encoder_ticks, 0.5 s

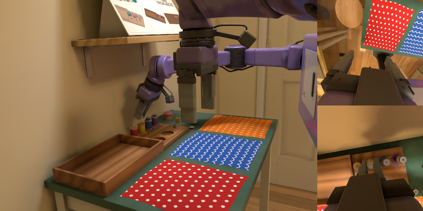R joints 91 29 88 81 -90 -89 92, 669 -134 96, 49 -8 -87, -16 -99 1, 20. L joints 157 66 49 128 -20 -115 82, 360 250 232, 0 0 -100, -16 -99 0, 94. Torso joints 648. Base. Camera 252 758 373, 34 -91 -24, -94 -34 -5
3078,2381,3051,2974,1022,1032,3089,20,3832,2801,2606,3505,1819,736,2986,94,648,0,0,2048

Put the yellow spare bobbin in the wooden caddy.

3070,2382,3042,2976,1008,1047,3090,17,3832,2801,2606,3505,1819,736,2986,94,648,0,0,2048
